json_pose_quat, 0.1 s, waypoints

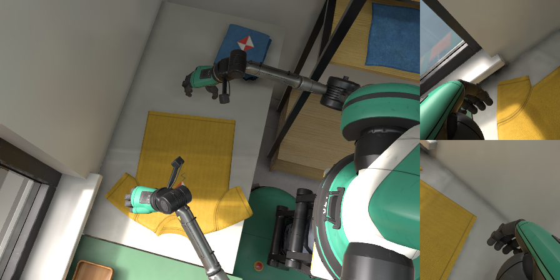R 469 -334 162, -1 0 -100, 100 5 -1, 67, tips 15 6 124, 21 88 125, 4 89 125, -12 89 122, -27 90 109. L 539 42 152, -1 0 -100, -100 -6 1, 67, tips 15 -6 124, 21 -88 125, 4 -88 125, -12 -89 122, -27 -90 109. Base. Camera 319 168 1199, 8 -32 -94, -97 -24 0
{"right": {"position": [0.469, -0.334, 0.162], "rotation": [0.005, -0.688, -0.726, 0.002], "gripper": 0.067, "thumb": [0.015, 0.006, 0.124], "index": [0.021, 0.088, 0.125], "middle": [0.004, 0.089, 0.125], "ring": [-0.012, 0.089, 0.122], "little": [-0.027, 0.090, 0.109]}, "left": {"position": [0.539, 0.042, 0.152], "rotation": [0.001, 0.727, -0.687, -0.003], "gripper": 0.067, "thumb": [0.015, -0.006, 0.124], "index": [0.021, -0.088, 0.125], "middle": [0.004, -0.088, 0.125], "ring": [-0.012, -0.089, 0.122], "little": [-0.027, -0.090, 0.109]}, "base": [0.000, 0.000, 0.000]}

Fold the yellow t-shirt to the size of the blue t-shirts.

{"right": {"position": [0.524, -0.309, 0.110], "rotation": [0.000, -0.707, -0.707, 0.000], "gripper": 0.068, "thumb": [0.015, 0.005, 0.124], "little": [-0.027, 0.091, 0.109]}, "left": {"position": [0.542, 0.056, 0.104], "rotation": [0.001, 0.736, -0.677, -0.003], "gripper": 0.068, "thumb": [0.015, -0.005, 0.124], "middle": [0.004, -0.089, 0.125], "little": [-0.027, -0.091, 0.109]}}
